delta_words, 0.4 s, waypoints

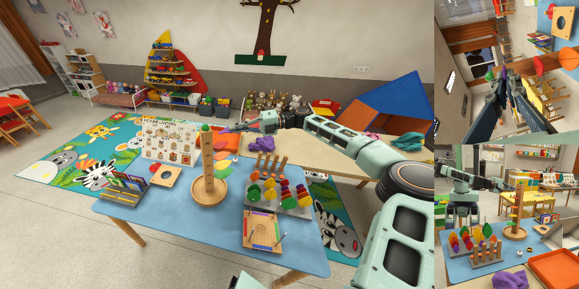R 70 356 531, -98 21 3, 21 98 6, 3. Base. Camera 793, 0 64 77, 100 0 0

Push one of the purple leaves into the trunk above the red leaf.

R left 7 down 1 near 2 tipaway 0 close 3 B500501500
